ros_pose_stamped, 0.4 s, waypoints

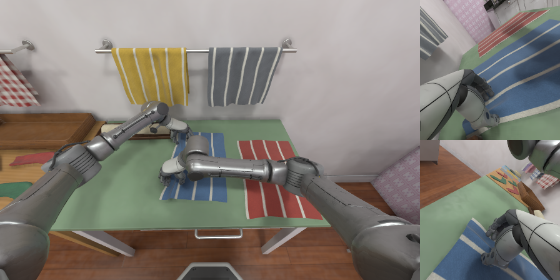R 474 152 817, 0 0 -100, 4 100 0, 39, tips 14 23 134, 25 78 136, 6 78 135, -12 78 131. L 710 145 816, 0 0 -100, -13 99 0, 41, tips 14 -20 135, 25 -78 135, 6 -77 135, -11 -78 131. Base. Head 0 46. Camera 135 1 1427, 70 0 -72, 0 -100 0
right_pose: {position: {x: 0.4737, y: 0.1525, z: 0.8166}, orientation: {x: 0.019, y: 1.000, z: 0.001, w: 0.001}}
right_gripper: {position: 0.0386}
right_thumb: {thumb_x: 0.0141, thumb_y: 0.0233, thumb_z: 0.1344}
right_index: {index_x: 0.0247, index_y: 0.0782, index_z: 0.1356}
right_middle: {middle_x: 0.0065, middle_y: 0.0779, middle_z: 0.1351}
right_ring: {ring_x: -0.0117, ring_y: 0.0777, ring_z: 0.1312}
left_pose: {position: {x: 0.7101, y: 0.1447, z: 0.8163}, orientation: {x: -0.067, y: 0.998, z: -0.001, w: 0.002}}
left_gripper: {position: 0.0413}
left_thumb: {thumb_x: 0.0136, thumb_y: -0.0203, thumb_z: 0.1345}
left_index: {index_x: 0.0250, index_y: -0.0784, index_z: 0.1353}
left_middle: {middle_x: 0.0063, middle_y: -0.0773, middle_z: 0.1353}
left_ring: {ring_x: -0.0112, ring_y: -0.0778, ring_z: 0.1312}
base: {forward: 0.0000, left: 0.0000, turn_left: 0.000}
head: {pan: 0.000, tilt: 0.799}

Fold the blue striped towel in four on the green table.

right_pose: {position: {x: 0.4735, y: 0.1521, z: 0.8126}, orientation: {x: 0.023, y: 1.000, z: -0.001, w: -0.002}}
right_gripper: {position: 0.0000}
right_thumb: {thumb_x: 0.0180, thumb_y: 0.0607, thumb_z: 0.1222}
right_index: {index_x: 0.0227, index_y: 0.0548, index_z: 0.1294}
right_middle: {middle_x: 0.0065, middle_y: 0.0638, middle_z: 0.1321}
right_ring: {ring_x: -0.0117, ring_y: 0.0679, ring_z: 0.1312}
left_pose: {position: {x: 0.7097, y: 0.1446, z: 0.8128}, orientation: {x: -0.067, y: 0.998, z: -0.001, w: 0.001}}
left_gripper: {position: 0.0228}
left_thumb: {thumb_x: 0.0155, thumb_y: -0.0320, thumb_z: 0.1347}
left_index: {index_x: 0.0247, index_y: -0.0698, index_z: 0.1354}
left_middle: {middle_x: 0.0063, middle_y: -0.0697, middle_z: 0.1353}
left_ring: {ring_x: -0.0112, ring_y: -0.0703, ring_z: 0.1312}
